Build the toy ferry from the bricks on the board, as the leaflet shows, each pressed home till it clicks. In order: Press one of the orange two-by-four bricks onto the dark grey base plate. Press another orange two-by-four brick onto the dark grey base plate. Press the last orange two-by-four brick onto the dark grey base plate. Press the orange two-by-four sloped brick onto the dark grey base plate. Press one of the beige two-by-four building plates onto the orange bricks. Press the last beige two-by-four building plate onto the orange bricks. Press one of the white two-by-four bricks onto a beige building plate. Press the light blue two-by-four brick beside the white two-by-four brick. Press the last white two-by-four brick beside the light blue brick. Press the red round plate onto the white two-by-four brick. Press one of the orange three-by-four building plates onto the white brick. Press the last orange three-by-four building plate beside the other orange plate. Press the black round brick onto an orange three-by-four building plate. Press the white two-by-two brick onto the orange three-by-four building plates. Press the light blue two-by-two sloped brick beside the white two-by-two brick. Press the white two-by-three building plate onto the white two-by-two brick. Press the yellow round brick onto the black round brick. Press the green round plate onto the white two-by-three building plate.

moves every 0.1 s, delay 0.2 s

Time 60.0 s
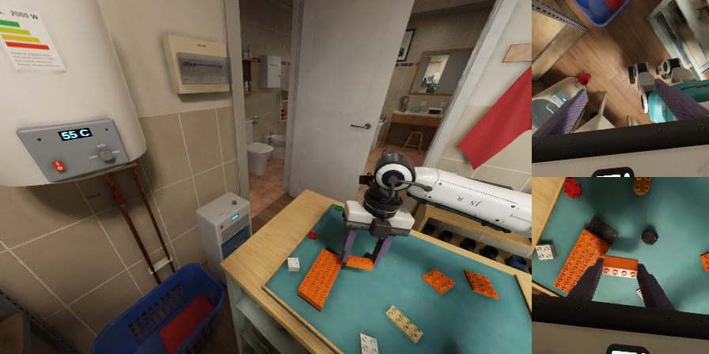C528 R560605334500600500595500468062e619551293 L418546242500600500594500534128e387499177 E480529

R489516521502519500500
R495511511501510500500
R499504503501503500500
R500501500
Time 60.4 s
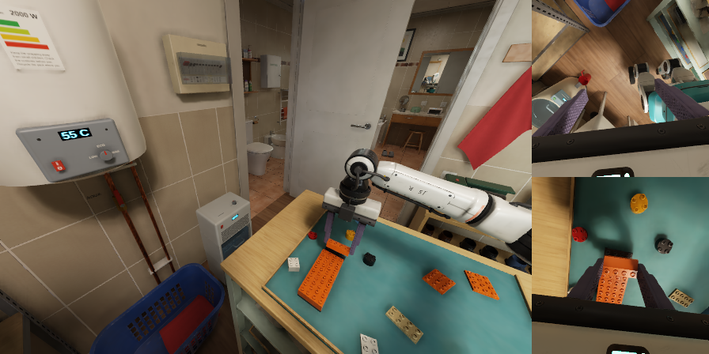C528 R554610345500600499579500439062e612555300 L418546242500600500594500534128e387499177 E480529

hold
R500501500
R500504500
R500508500
